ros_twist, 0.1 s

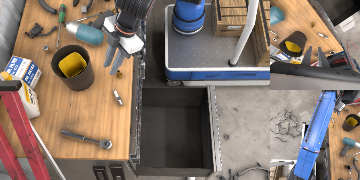R 612 674 863, 38 22 -90, -64 77 -8, 24. Camera 446 1126 1658, 9 -42 -90, -100 -4 -8

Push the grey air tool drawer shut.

twist: {linear: {x: -0.239, y: 0.017, z: -0.037}, angular: {x: 0.03, y: 0.01, z: -0.20}}
gripper: {position: 0.024}
